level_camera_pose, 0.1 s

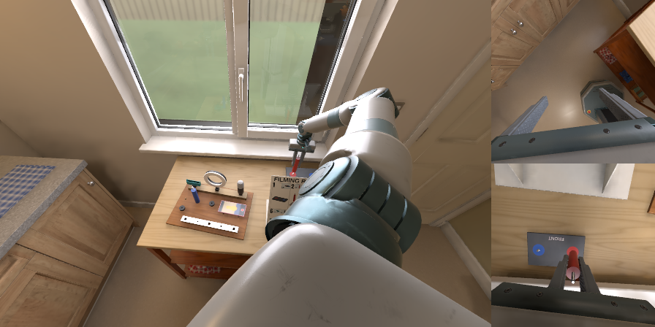R 294 760 709, 0 100 0, -99 0 15, 24. L -528 614 -82, 0 100 0, 63 0 78, 128. Base. Head -51 47. Camera 1670, 0 73 68, 100 0 0
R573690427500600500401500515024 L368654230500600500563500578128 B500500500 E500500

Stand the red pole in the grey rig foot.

R573691427500600500401500511000
